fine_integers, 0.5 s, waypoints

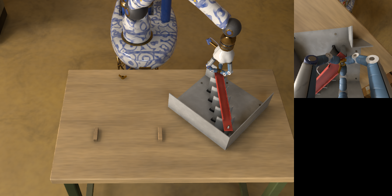R 361 364 969, 1 -4 -100, -15 99 -4, 13, tips 0 -16 132, 12 5 131, -12 7 132. Base. Camera 1424 13 2141, -62 2 -79, 2 100 1
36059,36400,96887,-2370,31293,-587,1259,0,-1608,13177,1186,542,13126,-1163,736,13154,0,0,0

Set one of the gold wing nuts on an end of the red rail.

36080,36302,97484,15570,27469,-56,1696,0,-1776,13199,1286,742,13126,-1383,830,13209,7,3,0
